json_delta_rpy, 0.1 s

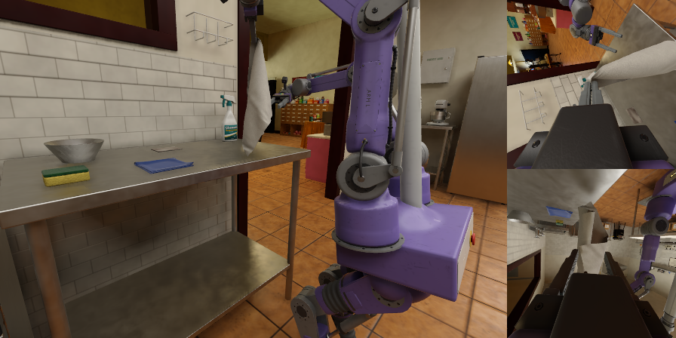R 453 -71 1110, -32 90 -31, -94 -33 0, 50. L 407 102 1348, 53 -65 -55, -39 38 -84, 2. Camera -283 774 1102, 69 -68 -25, -70 -71 2

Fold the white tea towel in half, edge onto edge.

{"left": {"grip": 0.00}}
